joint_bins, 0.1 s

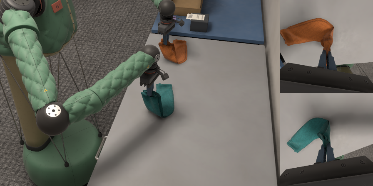R joints 60 49 -72 120 70 -93 78, 645 -175 897, 2 3 -100, -19 -98 -3, 5. L joints 54 60 -67 124 69 -93 43, 613 285 896, 1 3 -100, -29 -96 -3, 5. Torso joints 716. Base. Camera 961 -1402 1919, -22 74 -63, 96 28 -1

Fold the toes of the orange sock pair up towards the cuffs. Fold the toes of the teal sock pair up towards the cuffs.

131 120 123 124 128 128 119 10 126 133 130 123 130 132 133 0 127 128 128 128
